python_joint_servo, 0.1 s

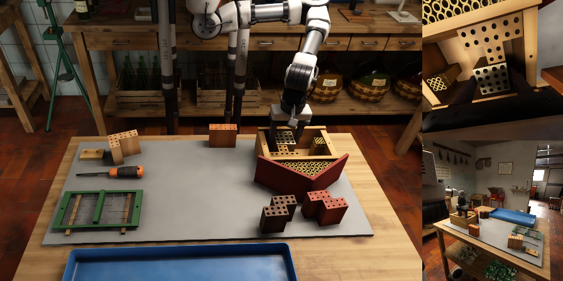R joints -91 98 96 118 85 81 -26, 602 234 93, -1 0 -100, 0 -100 0, 68. Torso joints 642. Base. Camera 1328 -45 754, -74 5 -67, 5 100 2
arm.servo_j([-1.592, 1.712, 1.672, 2.058, 1.490, 1.421, -0.451])
arm.gripper.move(0.068)
torso.move(0.642)
base.move(0.000, 0.000, 0.000)

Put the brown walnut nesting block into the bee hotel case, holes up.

arm.servo_j([-1.602, 1.742, 1.598, 2.055, 1.428, 1.473, -0.442])
